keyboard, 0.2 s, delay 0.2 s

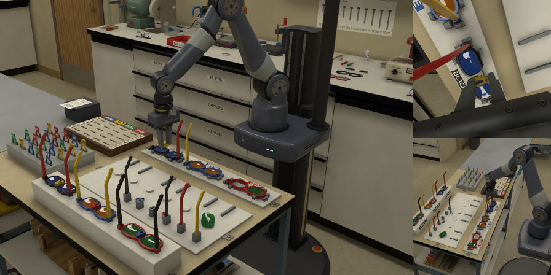R -146 671 1455, 0 100 0, -73 0 -68, 24. Base. Camera 730, 0 41 91, 100 -1 0

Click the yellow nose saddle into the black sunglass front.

> w1 x6
